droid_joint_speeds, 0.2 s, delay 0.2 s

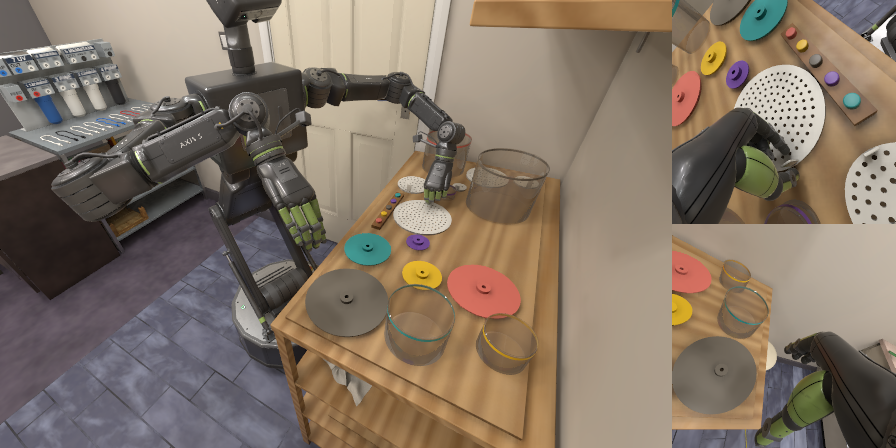R joints 88 44 -71 118 62 -94 68, 480 -141 254, 0 1 -100, 100 1 0, 96, tips 15 -12 123, 21 106 124, 4 106 125, -13 107 122, -28 104 102. L joints 60 77 -75 91 103 -64 -62, 409 420 35, -8 23 -97, -35 91 24, 10, tips 15 -29 124, 16 -64 125, 6 -44 75, -10 -40 66, -22 -39 59. Torso joints 406. Base. Camera 901 -383 635, -62 48 -62, 63 77 -3

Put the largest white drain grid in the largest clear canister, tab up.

[0.00, 0.00, 0.00, 0.00, 0.00, 0.00, 0.00, 0.00, 0.000, 0.000, 0.000, 0.000, 0.000, 0.000, 0.000, 0.000, 0.000, 0.000, 0.000, 0.000, 0.000, 0.000, 0.000, -0.03, -0.02, -0.01, -0.02, 0.00, 0.03, -0.01, 0.90, 0.000, 0.000, 0.000, 0.000, 0.000, 0.000, 0.000, 0.000, 0.000, 0.000, 0.000, 0.000, 0.000, 0.000, 0.000, 0.000, 0.000, 0.000, 0.00]
